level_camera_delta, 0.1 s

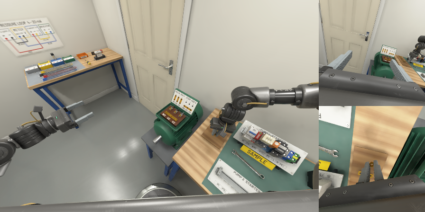R 336 585 309, 0 100 0, -95 0 30, 12. L -366 398 346, 68 7 73, 74 -4 -67, 110. Camera 661, 0 74 68, 100 0 0

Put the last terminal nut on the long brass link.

R477473513500463500488 L500500500500500500500
